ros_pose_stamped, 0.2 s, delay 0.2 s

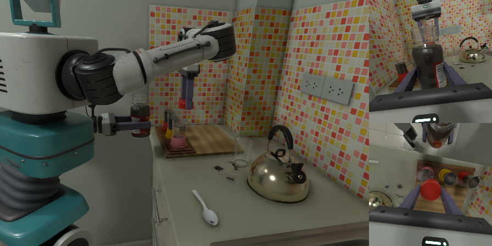R 518 -205 200, 0 -1 -100, 73 69 0, 64. L 405 -86 130, 74 -67 0, -67 -74 0, 76. Base. Camera -332 -654 437, 84 45 -32, 48 -87 5
right_pose: {position: {x: 0.5179, y: -0.2055, z: 0.1997}, orientation: {x: 0.396, y: 0.918, z: -0.002, w: 0.003}}
right_gripper: {position: 0.0640}
left_pose: {position: {x: 0.4050, y: -0.0864, z: 0.1300}, orientation: {x: 0.659, y: -0.255, z: 0.660, w: 0.256}}
left_gripper: {position: 0.0762}
base: {forward: 0.0000, left: 0.0000, turn_left: 0.000}

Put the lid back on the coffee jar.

right_pose: {position: {x: 0.4834, y: -0.1443, z: 0.2483}, orientation: {x: 0.150, y: 0.989, z: -0.001, w: 0.000}}
right_gripper: {position: 0.0544}
left_pose: {position: {x: 0.4048, y: -0.0864, z: 0.1303}, orientation: {x: 0.659, y: -0.255, z: 0.660, w: 0.256}}
left_gripper: {position: 0.0662}
base: {forward: 0.0002, left: 0.0000, turn_left: 0.000}
